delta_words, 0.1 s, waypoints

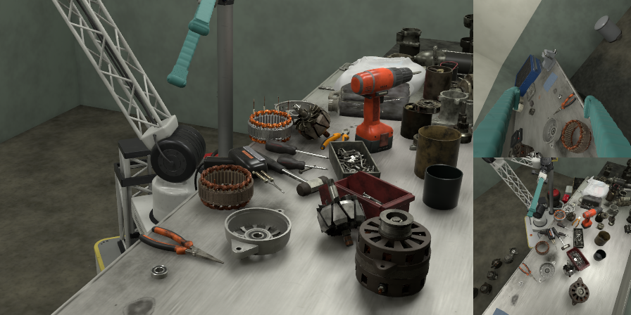R -114 414 1538, -17 37 -91, -35 84 41, 150. Camera 715, 0 41 91, 100 0 0

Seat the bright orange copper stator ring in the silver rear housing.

R right 31 down 8 away 13 tipaway 6 cw 4 tipright 26
